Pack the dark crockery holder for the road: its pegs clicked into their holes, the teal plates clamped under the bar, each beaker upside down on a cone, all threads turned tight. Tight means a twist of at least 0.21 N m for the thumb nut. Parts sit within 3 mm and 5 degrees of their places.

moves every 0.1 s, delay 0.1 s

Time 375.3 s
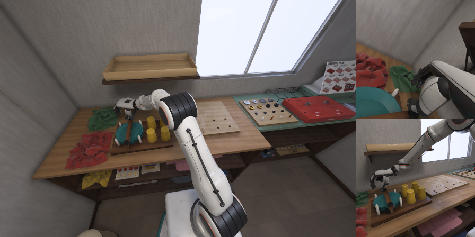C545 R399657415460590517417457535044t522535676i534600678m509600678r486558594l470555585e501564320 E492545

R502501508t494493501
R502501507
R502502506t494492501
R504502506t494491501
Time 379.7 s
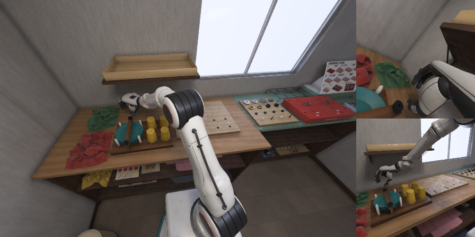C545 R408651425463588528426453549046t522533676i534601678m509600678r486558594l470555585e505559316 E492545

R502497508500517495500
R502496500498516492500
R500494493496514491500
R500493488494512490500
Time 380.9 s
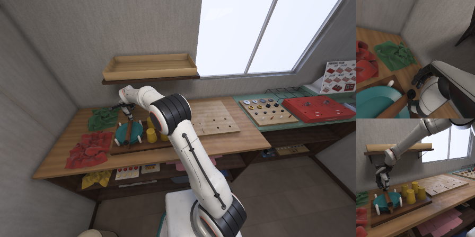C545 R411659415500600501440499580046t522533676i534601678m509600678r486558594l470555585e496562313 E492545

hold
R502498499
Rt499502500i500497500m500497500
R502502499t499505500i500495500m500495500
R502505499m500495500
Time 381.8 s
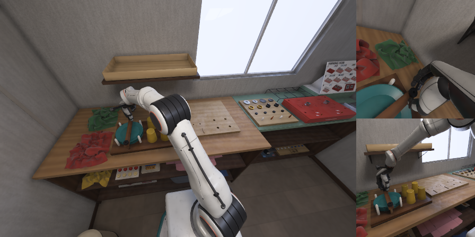C545 R411662415500600500440500580034t521538676i534594678m509593678r486558594l470555585e496563314 E492545

Rt500504500i500495500m500495500
Rt500504500i500495500m500499500
R502499499t500504500i499500500m500500499
Rt501506499i499496499m500495498
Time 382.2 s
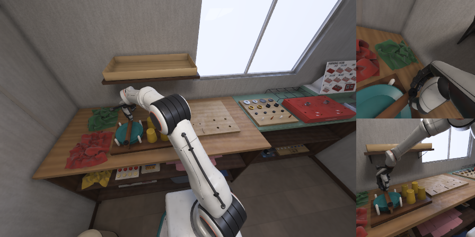C545 R411661415500600501440499580026t521542677i534589679m509589679r486558594l470555585e496563314 E492545

Rt502519494i498489496m499488495r500500497l500501497
Rt502524492i498485495m499485494r500500496l501500496
Rt502525491i498485495m499485494r500500496l501501496
Rt503528490i497484495m499484494r500500496l501501496
Rt503531488i497483494m499483493r500500496
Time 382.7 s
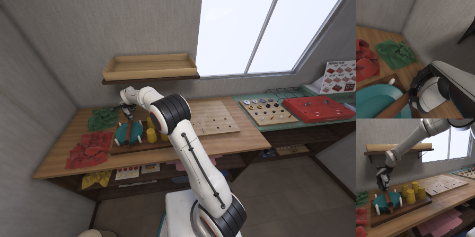C545 R411662415500600500440499580022t521545676i534588678m509588678r486557590l470556581e496563314 E492545

Rt504533488i497482494m499482493r500500496l500501497
Rr499501496l500501497
R501498500500505500500r499501496l500501497
R501499499500509500500
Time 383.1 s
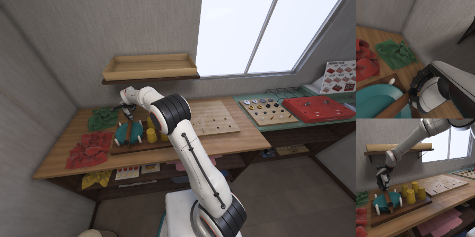C545 R411661415500600501440499580021t521545676i535587678m508587678r486558585l470558577e496563314 E492545

R501498499500511500500m501484493r500501497l500501497
R501498499500512500500
R501499499501512500500t504527491i496485495m500487494r500501497l500501497
R500499499501512499500t503524492i496487496m499488495r500502498
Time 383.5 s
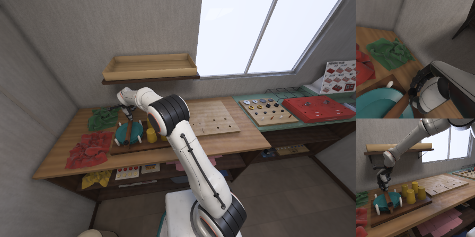C545 R411661415499600500453500588021t521545676i535587678m509586678r486559581l469559573e495562313 E492545

R500499499500512499500t504528490i496485495m499487494
R501499499500511500500t505527491r499502499
R501499499501511500500t506528490
R501499500500512499500t507532488i497483494m500484493
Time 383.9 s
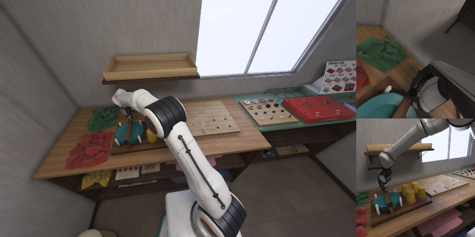C545 R411661415499600501469499595021t519545676i534587678m508587678r486560579l469559572e492563312 E492545

R501499500500512499500t507534487i496482493m500484492
R501499499500512499500
R502499499501512500500t508534487
R502499499500512500500
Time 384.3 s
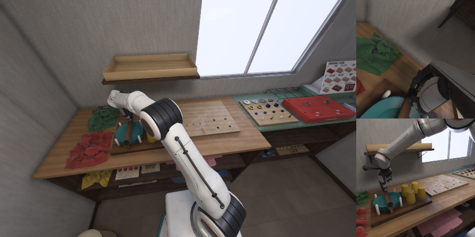C545 R411661415500600501486499599021t518545676i534587678m508587678r485561579l469559572e489565311 E492545

R502498500500512499500
R502499500500511499500
R502499499500511500500
R502498499500512500500t511534487l500500501
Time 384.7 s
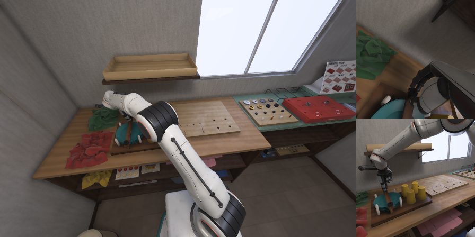C545 R411661415500600501503499600021t517545676i534586677m509587678r485561579l469559572e487568312 E492545

R502499499500512499500
R502499499500512499500
R502499500500512500500t513534488l501500500
R502499500500512500500
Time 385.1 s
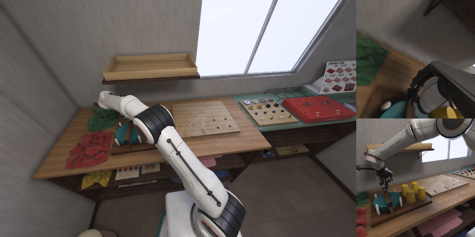C545 R411661415500600501520499598021t517545675i534586677m509587678r485561579l468559572e483571312 E492545

R502499499500512499500
R502499499500512499500
R502499499500509500500
R502499499500506500500t514534487
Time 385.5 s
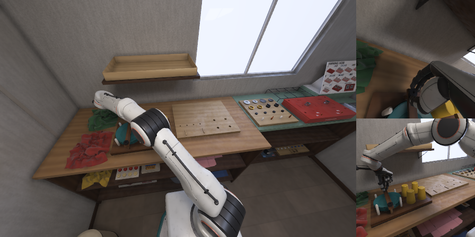C545 R411661415500600501537499593021t517545676i534586677m509587678r485561579l468560572e480577314 E492545

R502499499500505500500
R502499499500505499500
R502499499500505499500
R502499499500505500500
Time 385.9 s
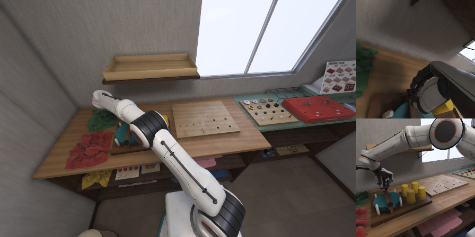C545 R411661415500600501543499590021t518545676i534586677m509587678r485561579l468560572e478580314 E492545

R501499499500500500500
Rt515534487m499483493
hold
hold
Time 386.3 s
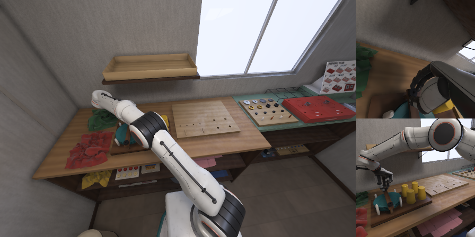C545 R411661415501600500544499590021t518545676i534586677m509587678r485561579l468560572e477581315 E492545

hold
R502499499t512531489i497484494m499484493
Rt506514496i498493498m500493497
Rt499500500i500501500m501500500l500500501
Rt500499500m500501500l500500501
Rt500499500i500502500m500501500l501500500
Rt501499500i500502500m499502500l501500500
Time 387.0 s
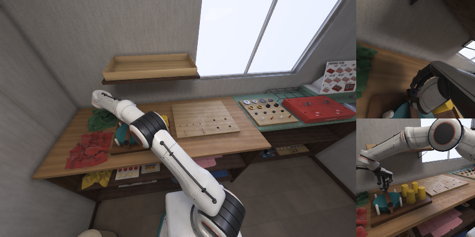C545 R411661415501600501544499590025t519543676i534588678m509589678r485561579l468560572e477581315 E492545

Rt501497500i500504500m500504500
Rt502491500i500510500m500510500r500498506l501497504
Rr500498505l500498504
Rt501495500i500505500r500497510l501497508
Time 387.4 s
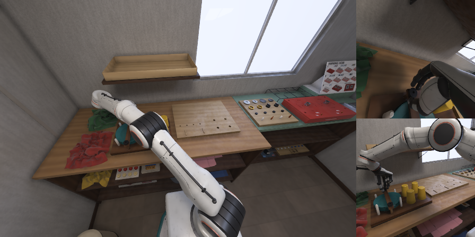C545 R411661415501600501545499589038t520537676i534595678m509596678r485559582l469558574e477581315 E492545

R501498499m500501499r500499506l501499504
R501497499500494500500r500500505
R501496499500487501500r500500503l501500502
R501496499501483501500r500500503
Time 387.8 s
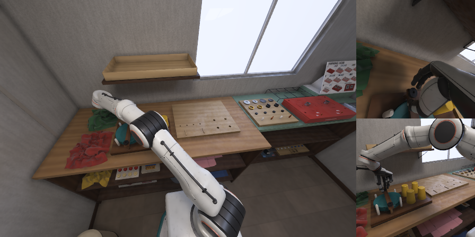C545 R411661415501600500539499592044t521534676i534598678m509599677r486558590l469556580e478580314 E492545

R501497498501482501500m500500501r500500503l501500502
R501498498500482501500r500499502l501500503
R502498500500482501500r500499502
R502498500500482501500
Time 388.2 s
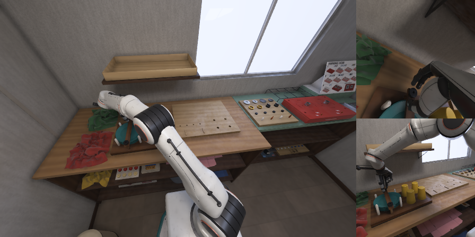C545 R411661415501600501513499599044t521534676i534598678m509599678r486557593l470556583e484571312 E492545

R502498499501482501500
R502498499501482501500
R502498499500481501500
R501498499499481501500
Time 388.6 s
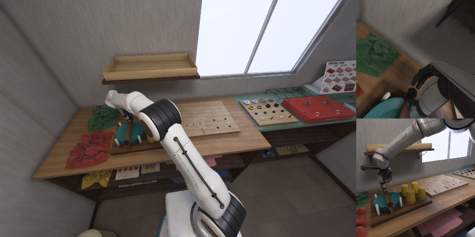C545 R411661415500600501486499599044t521534676i534598678m509599678r486557594l470556584e489565311 E492545

R502498500500482501500
R502498500500482501500
R502498499500482501500
R502499499500482501500
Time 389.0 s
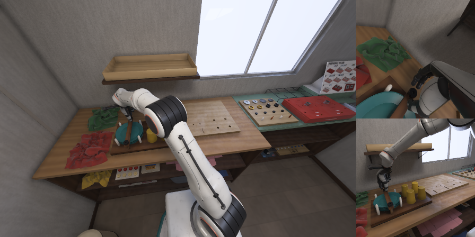C545 R411661415501600501459500591044t521534676i534598678m509599678r486557594l470556584e493563312 E492545

R501498500500482501500
R502498501500487501500
R501498500
hold
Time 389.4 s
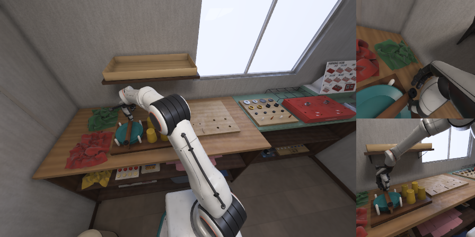C545 R411661415500600501440499580044t521534676i534598678m509599678r486557594l470556584e496562314 E492545

hold
R502499500499500501500m500498500
R502500500t501504501i499496501m500494500
R502501499
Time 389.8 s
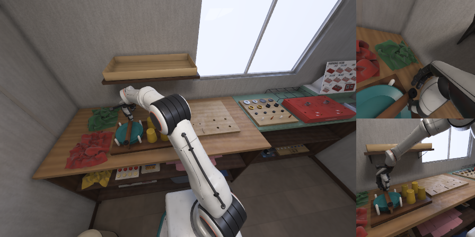C545 R411661415499600500440500580043t521534676i534598678m509598678r486557594l470556584e496563314 E492545

Rt501504500i500495500m500494499
Rt500505500i500493500m500494500
Rt500505500i500493500m500495500
Rt500504500i500494500m500495500
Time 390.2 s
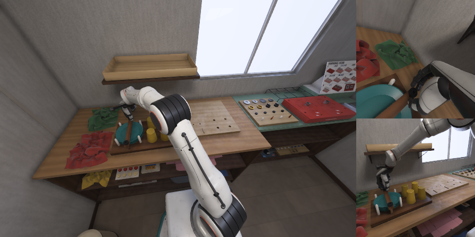C545 R411661415499600500440500580030t522540677i534591678m509590678r486557594l470556584e496563314 E492545

Rt500505500i500498500m500500499
R501499499t500505499i500499499
Rt500506498i499494498m500495498r500500499
Rt502519494i498487496m499488496r500501496l500500497
Rt503532489i497481494m499482493r500500496l501500496
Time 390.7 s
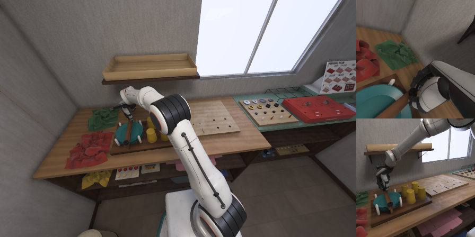C545 R411661415499600500440500580024t521543676i534588678m509589678r486557594l470556584e496563314 E492545

Rt504536486i497480493m499482492r500500496
Rr500500496l501501496
Rt504535487r500500496
Rr500501496l501501497
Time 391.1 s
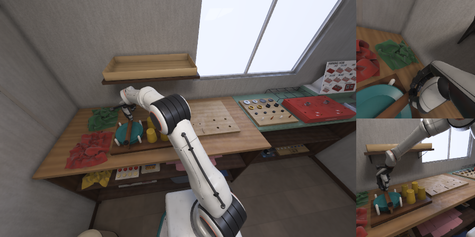C545 R411661415499600500440500580021t521545676i534586678m509587677r486557588l470556579e496563314 E492545

Rr500501496l500501497
R501498499500505500500
R501498499500509500500r500501496l500501497
R501498499501511500500
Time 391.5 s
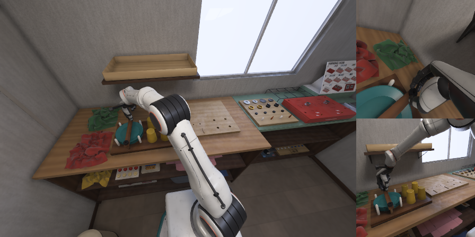C545 R411661415499600500444500583021t520545676i534586678m509587677r486558584l469558575e496563314 E492545

R501498499501512500500t506535487r500501497l500501497
R501498499500512500500
R502498500500512500500t509535487m499481492r499502498l500501499
R502498500500512500500
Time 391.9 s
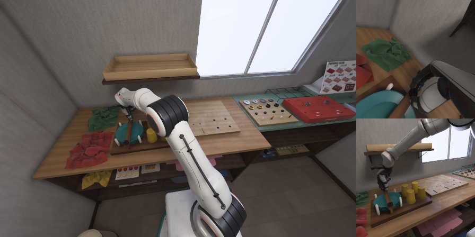C545 R411661414499600500459500591021t517545676i535585678m509589678r486559580l469559572e494563312 E492545

R502498500501511499500
R502499500501509499500t513535487i496483494m499479491r500502499
R502499500500506500500
R502498500500505500500
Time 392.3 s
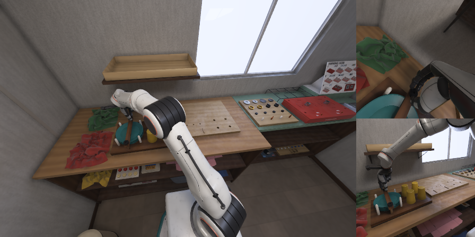C545 R411661415499600500472499596020t515545676i535584678m510589678r486561579l469560572e492563312 E492545

R502499500500505499500t515535487m498479491
R502499500500505499500
R501499499500500500500t517536487
hold
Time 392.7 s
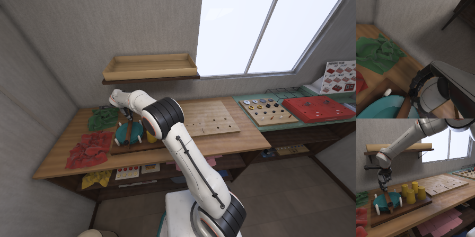C545 R411661415500600500477500597020t515545676i535584678m509589678r486561579l469560572e491564312 E492545

hold
Rt517536486i495483493
hold
Rt515532488i495484494m499482492
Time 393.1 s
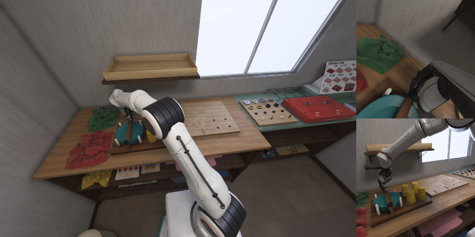C545 R410661415500600500475500597019t522545676i535584678m509588678r486561579l469560572e491564312 E492545

Rt500514496i498493498m500491497
Rt492499500i501500500m501500500
Rt493498500i501501500m501501500
Rt494498500i500502500m500501500
Rt497498499i500503500m500502499
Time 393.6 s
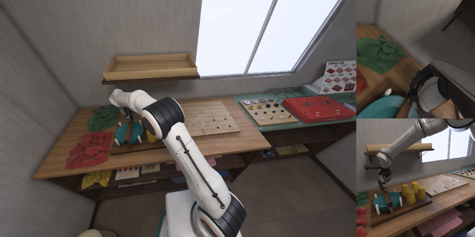C545 R410661415499600500475500597023t520543676i536585678m509590679r486561579l469560572e491564312 E492545

Rt498497500i500504500m500504500
Rt501491500i500512500m500509499r500497506l501497504
R501498499t503487501i498517500m500513500r500498505l500498504
Rt504487500i498517500m500513499r500497509l501497508
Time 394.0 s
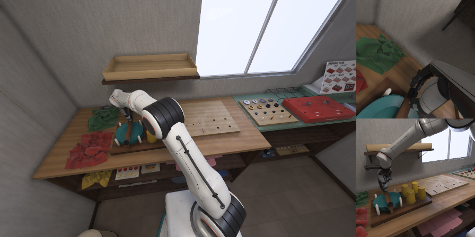C545 R411661415500600500475500597033t517539676i536591678m509595678r486561580l469559573e491564312 E492545

Ri498510500m500508500r500499506l501499505
Rr500500505
Rt501499500r500500503l500500502
Rr500500503l500500502
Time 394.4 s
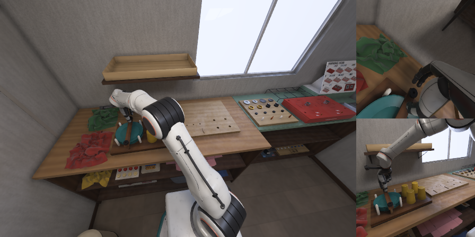C545 R411661415500600500475500597060t521526676i534607678m509607678r486558589l470556580e491564312 E492545

Rr500500503l500500502
R504495499r500499502l501500502
R508489498r500499502l501500502
R520482496
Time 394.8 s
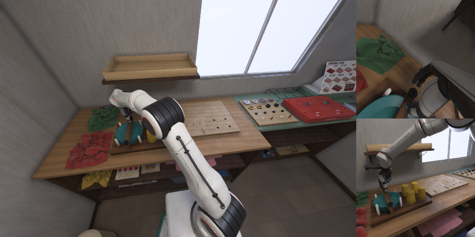C545 R411661415500600500475500597060t521526676i533607678m509607678r486558593l469556583e491564311 E492545

R535479493
R546477491
R548477489
R549478488
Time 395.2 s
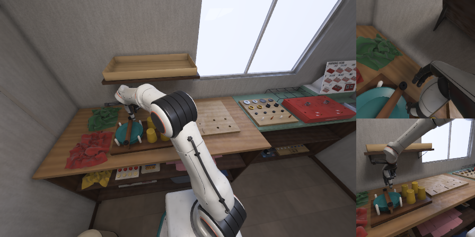C545 R424653412499600501475499597060t521526676i533607678m509607678r486557594l470556584e500554306 E492545

R550480487
R551482487
R552484487
R552485487
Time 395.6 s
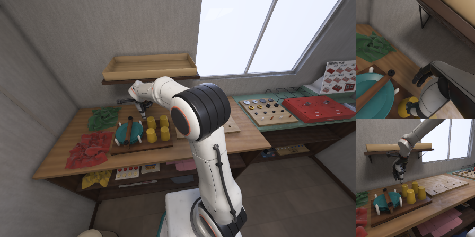C545 R445644407499600501475499597060t521526676i533607678m509607678r486557594l470556584e514544295 E492545

R552486487
R553484487
R552483486
R545483487
